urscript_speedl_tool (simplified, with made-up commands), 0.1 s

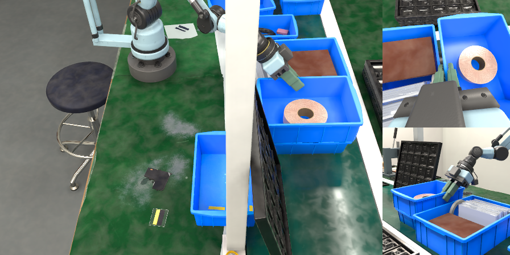R 240 810 912, 67 73 -14, -3 -17 -99, 11. Camera 927, -4 73 69, 100 6 0

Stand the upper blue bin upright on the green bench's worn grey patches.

speedl(in_tool([0.038, 0.008, -0.048, 0.00, 0.00, 0.00]), a=5)
rq_move(255)
